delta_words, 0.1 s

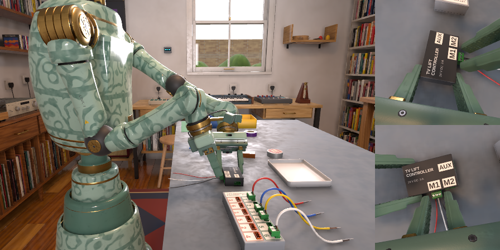R 83 275 661, 37 93 -1, -4 0 -100, 22. L 126 292 699, -3 70 -71, -100 0 4, 50. Camera 308, 0 21 98, 100 1 0

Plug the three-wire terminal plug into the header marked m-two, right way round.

R down 10 cw 1 L right 1 down 1 near 1 tipaway 0 close 10
